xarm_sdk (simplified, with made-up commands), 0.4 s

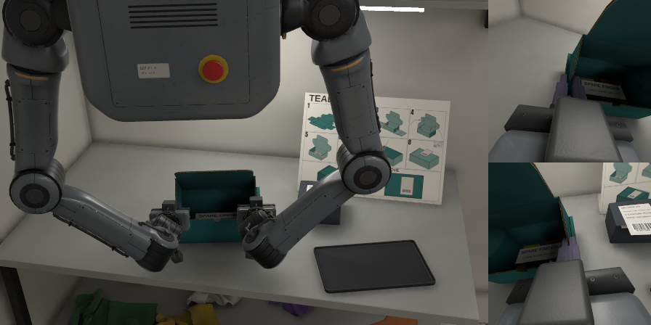R 329 -117 103, 95 1 -33, 1 -100 0, 2. L 319 97 106, 95 1 -32, 1 -100 0, 13. Base. Camera -990 -120 994, 87 2 -50, 0 -100 -3
right.set_servo_cartesian([329.3, -116.6, 102.9, -179.6, -71.0, 0.3])
right.set_gripper_position(17)
left.set_servo_cartesian([319.0, 96.7, 105.5, 179.2, -71.4, 1.3])
left.set_gripper_position(117)
base.move(0.0, 0.0, 0.0)

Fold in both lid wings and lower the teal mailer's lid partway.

right.set_servo_cartesian([328.7, -116.4, 102.5, -179.5, -71.0, 0.2])
right.set_gripper_position(2)
left.set_servo_cartesian([301.2, 151.3, 148.1, 223.0, -64.3, -48.9])
left.set_gripper_position(478)
